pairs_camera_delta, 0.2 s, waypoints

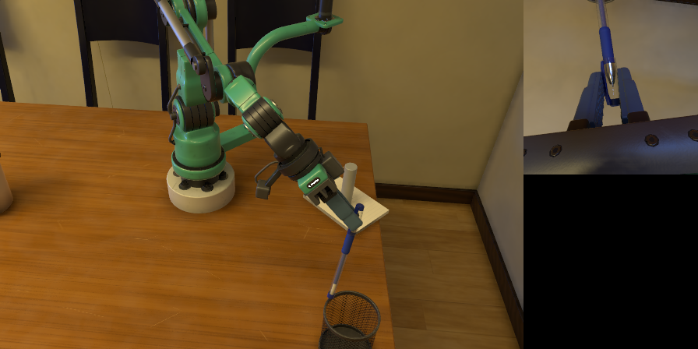R 119 56 634, 65 70 28, -1 -36 93, 14. Camera 686, 0 -77 -63

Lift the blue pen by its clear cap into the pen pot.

position x=+14 y=+2 z=-14 rotation rx=+0.0 ry=+3.5 rz=-3.6 grip=-14
